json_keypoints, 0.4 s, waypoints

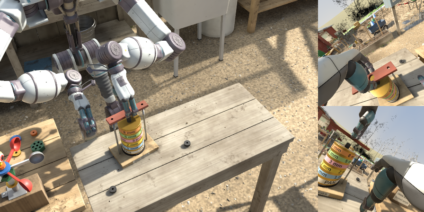R 503 -193 933, 59 -13 -79, 77 -18 61, 119, tips 21 -14 151, 33 130 154, 9 130 155. L 619 -50 1053, 5 1 -100, -100 0 -5, 32, tips 22 -31 153, 34 -83 155, 9 -84 155. Base. Camera 1568 -449 2088, -61 36 -71, 55 83 -5
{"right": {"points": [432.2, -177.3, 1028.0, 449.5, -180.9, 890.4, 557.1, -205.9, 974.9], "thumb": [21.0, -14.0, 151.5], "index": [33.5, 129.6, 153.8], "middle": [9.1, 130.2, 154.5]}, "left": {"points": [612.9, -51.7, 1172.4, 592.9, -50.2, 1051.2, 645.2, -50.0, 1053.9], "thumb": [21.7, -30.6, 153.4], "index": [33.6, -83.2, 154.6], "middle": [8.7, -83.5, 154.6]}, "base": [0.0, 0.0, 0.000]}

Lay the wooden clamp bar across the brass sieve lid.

{"right": {"points": [431.9, -177.4, 1027.8, 449.3, -180.9, 890.3, 556.8, -205.9, 974.8], "thumb": [21.0, -14.3, 152.2], "index": [34.3, 129.5, 153.9], "middle": [9.1, 130.3, 154.5]}, "left": {"points": [610.8, -52.5, 1152.6, 601.6, -49.3, 1031.5, 639.5, -48.9, 1034.6], "thumb": [22.7, -41.3, 151.5], "index": [33.6, -77.2, 153.6], "middle": [8.7, -77.5, 152.6]}, "base": [0.9, 0.5, 0.001]}
